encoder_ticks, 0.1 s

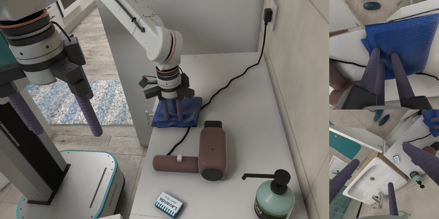R joints 152 51 38 98 -22 -108 64, 565 -349 285, 0 0 -100, 0 100 0, 116. L joints 116 -13 31 60 -6 -71 59, 687 -72 32, 0 0 -100, 0 100 0, 34. Torso joints 704. Camera 818 -637 563, -21 73 -65, 98 16 -13
3775,2627,2483,3159,1801,824,2774,116,3369,1898,2402,2731,1976,1243,2718,34,704

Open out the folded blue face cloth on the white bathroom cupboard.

3775,2626,2483,3159,1801,824,2774,116,3374,1900,2403,2733,1978,1239,2719,26,704
